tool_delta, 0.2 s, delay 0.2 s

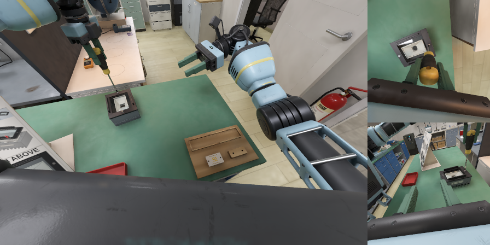R 4 241 403, -88 26 -40, -41 0 91, 50. L -331 250 484, 0 100 -2, 14 1 99, 33. Base. Head 4 55. Camera 488, 0 82 58, 100 0 0

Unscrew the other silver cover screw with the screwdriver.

R499500500500500500500 L500497500500500608467 B500500500 E500499
